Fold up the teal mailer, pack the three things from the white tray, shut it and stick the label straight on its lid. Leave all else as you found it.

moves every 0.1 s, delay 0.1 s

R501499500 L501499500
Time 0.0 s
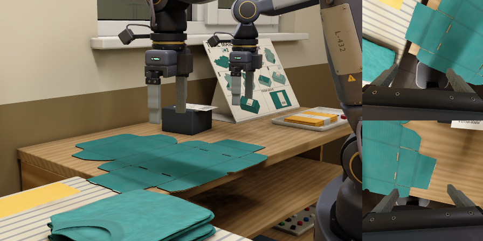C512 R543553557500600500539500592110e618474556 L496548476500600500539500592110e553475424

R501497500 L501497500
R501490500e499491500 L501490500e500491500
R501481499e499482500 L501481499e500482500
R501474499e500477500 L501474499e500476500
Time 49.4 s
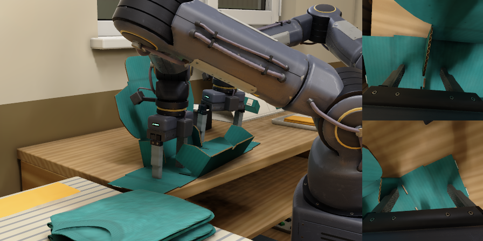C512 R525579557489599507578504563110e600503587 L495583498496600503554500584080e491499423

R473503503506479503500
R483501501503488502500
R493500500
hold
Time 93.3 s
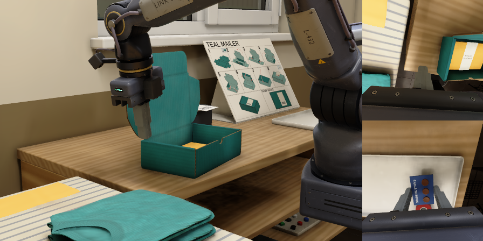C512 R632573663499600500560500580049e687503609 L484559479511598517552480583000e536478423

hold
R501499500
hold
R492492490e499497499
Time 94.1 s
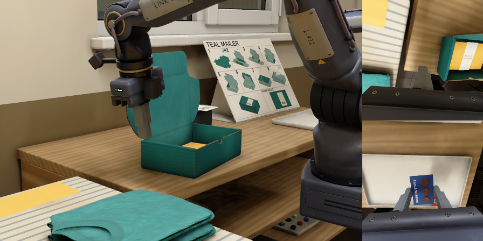C512 R621562651500600500559500581049e685495606 L484559479511598517552480583000e536478423

R454490449500498500500e479485503
R452491447e475487506
R454493448e472490508
R453495447499499501500e467492510
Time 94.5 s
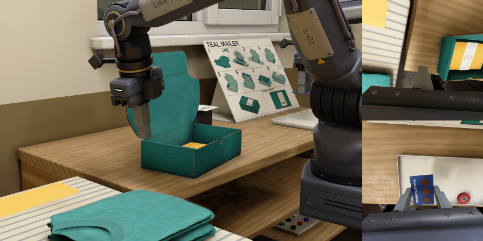C512 R601558630500600501557499582049e677488607 L484559479511598517552480583000e536477423

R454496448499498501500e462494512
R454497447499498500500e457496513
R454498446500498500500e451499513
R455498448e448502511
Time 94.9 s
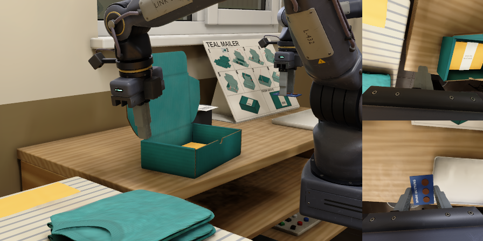C512 R581557608501600500556499583049e661485611 L484559479511598517552480583000e536477423

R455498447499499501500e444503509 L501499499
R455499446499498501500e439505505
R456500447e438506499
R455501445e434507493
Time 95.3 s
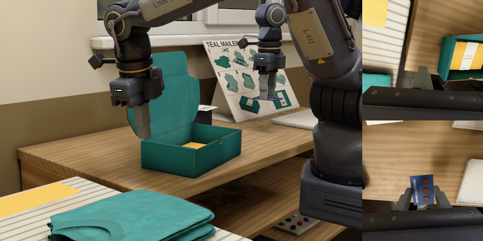C512 R563556586501600500554500584049e638486615 L484559479511598517552480583000e536477423

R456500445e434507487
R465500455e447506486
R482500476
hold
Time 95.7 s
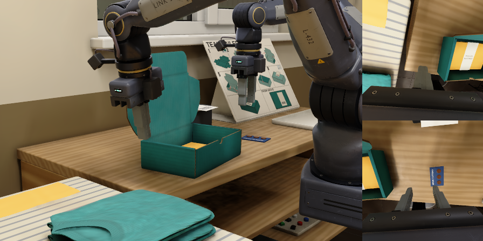C512 R546557567501600500554499584045e612489611 L484559479511598518552479583000e537477423

hold
R510512511500500500523
R518525521500499500500
R521535525e520512517
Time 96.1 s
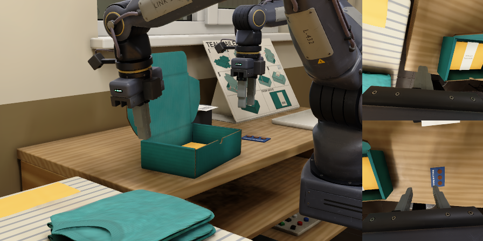C512 R548560569501600500554499584045e611489611 L484559479511598518552479583000e536477422

R518538522e515516516
R512541514500499500500e506519514
R508541509e499519510
R504531504e496515507
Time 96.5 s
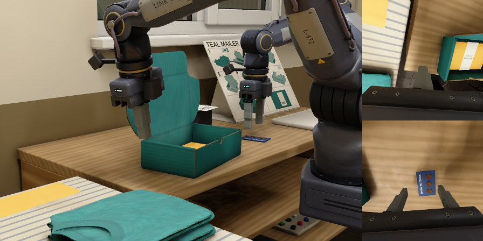C512 R554576577500600500552500585068e617495617 L484559479511598518552479583000e536477422

R503518501
R501507500500500501500
R501504500
hold
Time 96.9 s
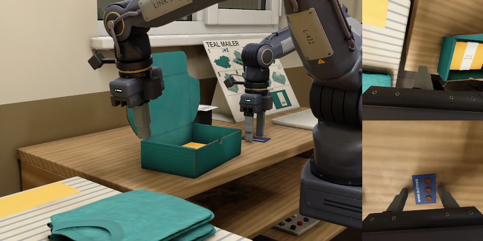C512 R555584577500600500552500585068e616499619 L484559479511598518552479583000e537477423

hold
R501500500500500500478
hold
hold
hold
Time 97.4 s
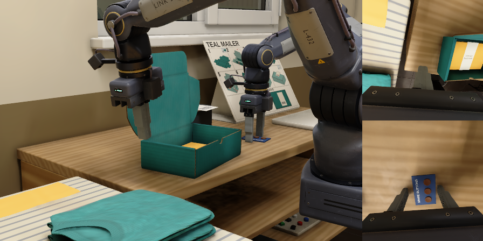C512 R555584577500600500552500585059e616499619 L484559479511598518552479583000e536477423

hold
hold
R500499499
R501494499500500500496
R501486499
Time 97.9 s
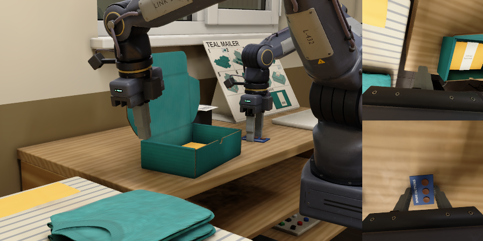C512 R555584577500600500552500585049e616499619 L484559479511598518552479583000e536477423

R500470499
R500459497e509482493
R500469497
hold
